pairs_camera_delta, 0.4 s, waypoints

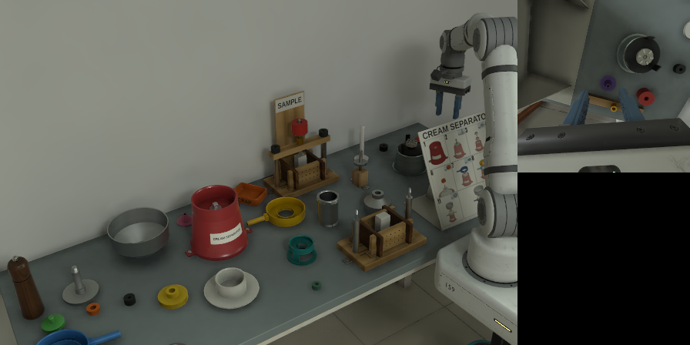R 586 -185 1892, 5 89 45, -76 -26 60, 45. Base. Camera 1065, -6 -85 -52

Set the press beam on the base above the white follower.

position x=+52 y=+16 z=+94 rotation rx=+3.4 ry=+11.6 rz=+5.8 | base forward=+0 left=+0 turn_left=+0.0
